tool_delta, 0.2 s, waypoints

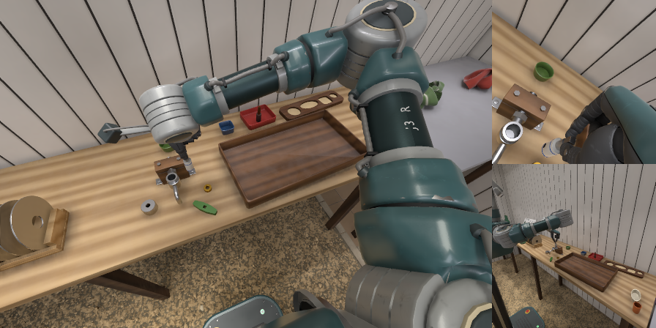R -159 394 344, 1 100 0, -29 0 96, 0, tips 16 36 124, 16 55 125, 7 45 64, -10 42 57, -22 41 52. Base. Head -21 52. Camera 578, 0 79 61, 100 0 0

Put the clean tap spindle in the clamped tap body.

R547504502499501493500t501507498i501494498m500500500r500500500l500499500 B500500500
